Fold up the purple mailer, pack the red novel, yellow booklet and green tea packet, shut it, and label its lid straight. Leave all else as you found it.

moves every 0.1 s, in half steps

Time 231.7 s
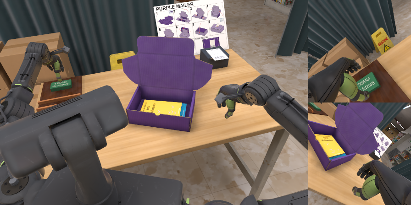C540 R555643400497599514481486597035t515522624i521572626m504571625r487571622l472574609e602622310 L372652487498600506524507403071t515497624i521410625m504410625r487409622l473410609e379624387

L504498498
L506498497
hold
hold
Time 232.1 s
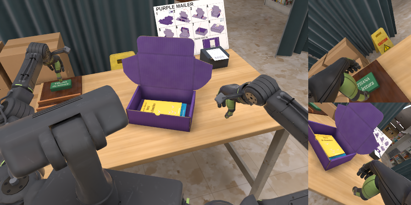C540 R555643400497599514481486597035t515522624i521572626m504571625r487571622l472574609e602622310 L373653487498600507524507403071t515497624i521410625m504410625r487409622l473410609e379624387

L496532502
L490564505500498500500
L490568503500496500500
L496548500
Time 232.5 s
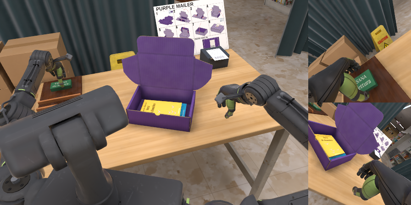C540 R555643400497599514481486597035t515522624i521572626m504571625r487571622l472574609e602622310 L372663487498600506525507404071t515497624i521410625m504410625r487409622l473410609e379629386

L500524498
hold
hold
Lt500487500i500512500m500512500r500512500l499511500
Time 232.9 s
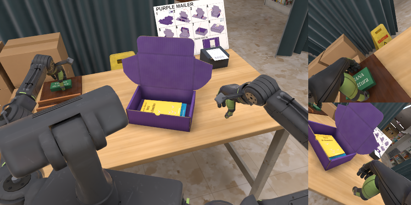C540 R555643400497599514481486597035t515522624i521572626m504571625r487571622l472574609e602622310 L372666487498600507526507404071t515497624i521410625m504410625r487409622l473410609e378631386

hold
Lt500488500i500511500m500512500r500512500l500510500
Lt500499500i500500499m500499500l500502500
Lt500494500i500501500m500499500
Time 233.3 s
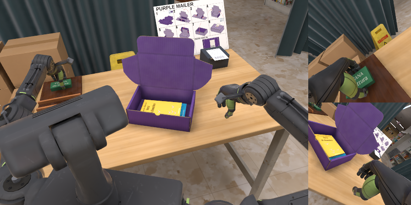C540 R555643400497599514481486597035t515522624i521572626m504571625r487571622l472574609e602622310 L372666487498600507526507404052t515488624i521420625m504421626r487422622l473421609e378631386

Lt500488499i500504500m500500499r500501500
Li500505500m500502499
Lt500487498i500508499m500505499l500503500
L500492498i500509499r501502499
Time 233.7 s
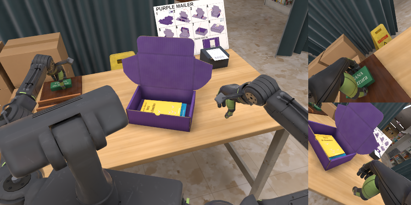C540 R555643400497599514481486597035t515522624i521572626m504571625r487571622l472574609e602622310 L372666487498600507526507404050t516485624i521420625m504420625r487421622l473422609e378631386

L500482498
L500466496m500504500
L502452496t500487499
L510442479500504500500e483478492
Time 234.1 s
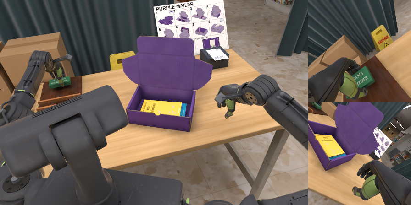C540 R555643400497599514481486597035t515522624i521572626m504571625r487571622l472574609e602622310 L372660487498600507526507404050t515486624i521421625m504421625r488421621l473424609e379628386

L527440449498512500500e450488469
L536440424498516500500
L541440411498518500500
L551444410498520500500
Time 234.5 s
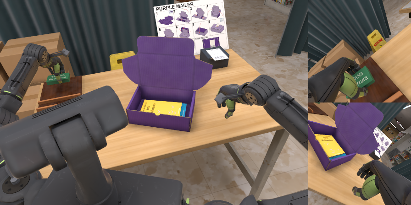C540 R555643400497599514481486597035t515522624i521572626m504571625r487571622l472574609e602622310 L379648474499600506516506401050t515486625i521421625m504421625r488421621l473424609e367627378

L570466416496520500500
L586482423494518501500
L593488424496518500500
L593490424496518500500e491494493
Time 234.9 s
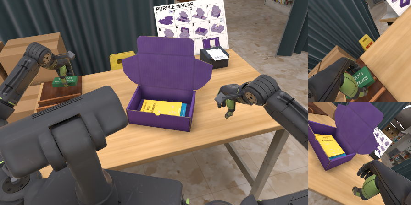C540 R555643400497599514481486597035t515522624i521572626m504571625r487571622l472574609e602622310 L397643458499600504502504400050t515486625i521421625m504421625r488421621l473424609e362627373

L591490424496518500500
L593488424496518500500
L593490428496518498500
L598492437496516498500
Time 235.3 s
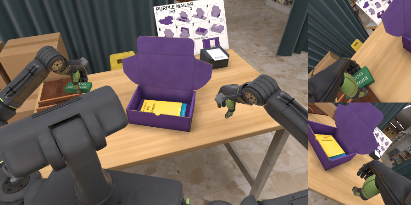C540 R555643400497599514481486597035t515522624i521572626m504571625r487571622l472574609e602622310 L417641443500600502489502401050t515486625i521421625m504421625r488421621l473424609e362626374

L604496453498514500500
L611498464498514500500
L613498470498512500500
L611498470498510500500e571488545
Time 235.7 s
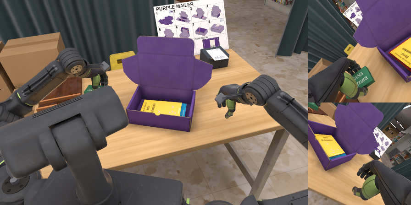C540 R555643400497599514481486597035t515522624i521572626m504571625r487571622l472574609e602622310 L440640435500600501479500402050t515486625i521421625m504421625r488421621l473424609e374626383

L614498472e579486544
L612498476e587486541
L614498476e597488538
L612496478e596484530
